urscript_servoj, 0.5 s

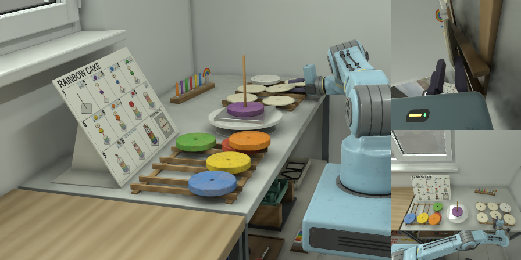R joints 73 81 -16 44 -46 -88 -6, 389 -713 34, 97 -15 -16, -16 2 -99, 20. Torso joints 448. Base. Camera -21 1301 570, 35 -88 -31, -94 -35 -5
servoj([1.2721, 1.4068, -0.2845, 0.7657, -0.8022, -1.5432, -0.1015])
rq_move(184)
set_torso([0.448])
set_base([0.000, 0.000, 0.0000])

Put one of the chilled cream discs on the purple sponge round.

servoj([1.2753, 1.4125, -0.2781, 0.7586, -0.7961, -1.5484, -0.1086])
rq_move(210)
